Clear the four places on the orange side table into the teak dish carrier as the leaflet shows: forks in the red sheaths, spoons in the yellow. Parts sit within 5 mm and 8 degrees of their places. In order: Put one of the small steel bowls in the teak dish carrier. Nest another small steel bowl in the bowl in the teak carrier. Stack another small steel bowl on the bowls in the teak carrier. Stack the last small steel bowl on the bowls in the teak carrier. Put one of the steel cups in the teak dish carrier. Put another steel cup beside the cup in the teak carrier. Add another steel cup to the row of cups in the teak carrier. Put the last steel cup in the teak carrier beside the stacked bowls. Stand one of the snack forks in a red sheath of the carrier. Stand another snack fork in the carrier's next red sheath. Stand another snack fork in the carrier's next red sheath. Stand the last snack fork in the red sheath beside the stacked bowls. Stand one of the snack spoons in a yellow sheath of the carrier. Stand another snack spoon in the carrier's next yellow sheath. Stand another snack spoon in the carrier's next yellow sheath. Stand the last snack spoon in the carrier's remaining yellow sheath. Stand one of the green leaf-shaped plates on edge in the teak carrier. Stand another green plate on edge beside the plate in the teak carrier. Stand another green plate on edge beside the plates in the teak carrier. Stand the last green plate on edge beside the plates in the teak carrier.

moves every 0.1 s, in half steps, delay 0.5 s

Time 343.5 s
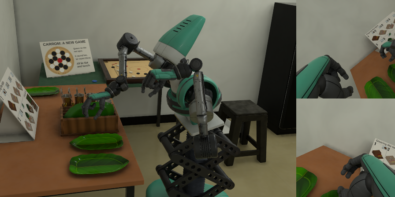C521 R443664605476587457415460467026t515526624i524567625m506567625r490540566l478539559e476597713 L506616570453588496588547507008t515470625i515437626m507456574r490460566l479461559e567663546

R507530461517446509500
R506532462515444505500
R504534463515444502500e505530444
R503540468514446498500e495554447
R501548475514450495500e489578453
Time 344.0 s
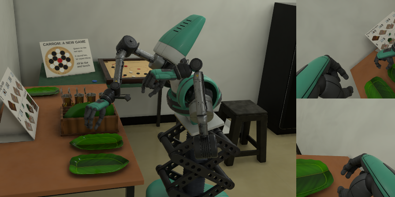C521 R447671594480590460451456425026t515526624i524567625m506567625r490540566l478539559e476600706 L506616570453588496588547507008t515470625i515437626m507456574r490460566l479461559e567663546

R498544486510462496500e489576464
R499538496506476497500e491562478
R500520500503488497500
hold
hold
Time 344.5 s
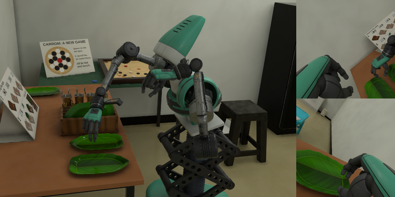C521 R450682584496595469498469405026t515526624i524567625m506567625r490540566l478539559e477608693 L506616570453588496588547507008t515470625i515437626m507456574r490460566l479461559e567663546

hold
hold
R499498499
hold
hold
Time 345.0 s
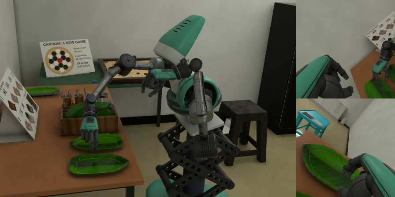C521 R450689583505597475517475405026t515526624i524567625m506567625r490540566l478539559e475620687 L506616570453588496588547507008t515470625i515437626m507456574r490460566l479461559e567663546

hold
R503500500
R504504502
R506506500499498501500e496508507
R506506500e494512508
R506506503e494508508
R507506502e496508507
